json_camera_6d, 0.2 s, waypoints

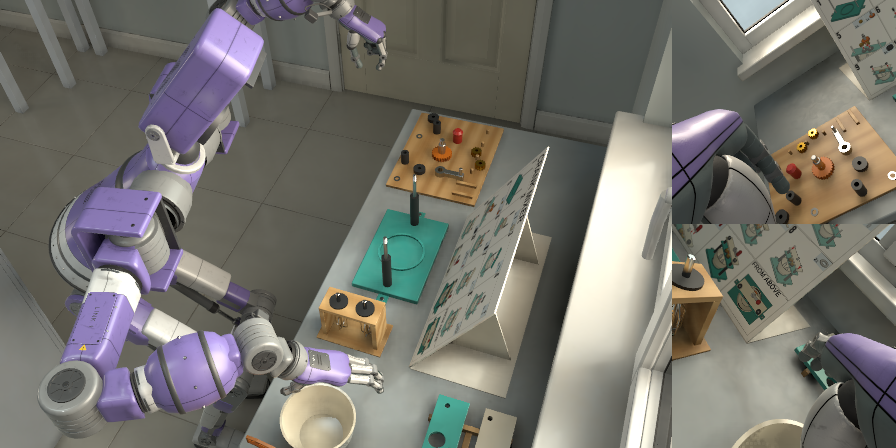R -7 297 1334, 8 66 75, 99 -15 2, 96, tips 15 -36 106, 21 130 107, 4 130 108, -13 131 104. L 77 -369 1702, 8 66 75, -95 -16 25, 18, tips 15 -24 124, 15 -70 125, 6 -43 74, -10 -40 66. Base. Camera 1287, -8 -66 -75
{"right": {"position": [-0.007, 0.297, 1.334], "rotation": [-0.129, -0.736, 0.664, 0.988, -0.151, 0.025], "gripper": 0.096, "thumb": [0.015, -0.036, 0.106], "index": [0.021, 0.130, 0.107], "middle": [0.004, 0.130, 0.108], "ring": [-0.013, 0.131, 0.104]}, "left": {"position": [0.077, -0.369, 1.702], "rotation": [-0.287, 0.733, -0.616, -0.954, -0.164, 0.249], "gripper": 0.018, "thumb": [0.015, -0.024, 0.124], "index": [0.015, -0.070, 0.125], "middle": [0.006, -0.043, 0.074], "ring": [-0.010, -0.040, 0.066]}, "base": [0.000, 0.000, 0.000]}

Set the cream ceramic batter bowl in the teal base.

{"right": {"position": [-0.015, 0.308, 1.326], "rotation": [-0.130, -0.736, 0.664, 0.988, -0.152, 0.025], "gripper": 0.096, "thumb": [0.015, -0.036, 0.106], "index": [0.021, 0.130, 0.107], "middle": [0.004, 0.130, 0.108], "ring": [-0.013, 0.130, 0.105]}, "left": {"position": [0.077, -0.369, 1.702], "rotation": [-0.287, 0.734, -0.616, -0.954, -0.164, 0.249], "gripper": 0.018, "thumb": [0.015, -0.023, 0.124], "index": [0.015, -0.070, 0.125], "middle": [0.006, -0.043, 0.074], "ring": [-0.010, -0.040, 0.066]}, "base": [0.000, 0.000, 0.000]}
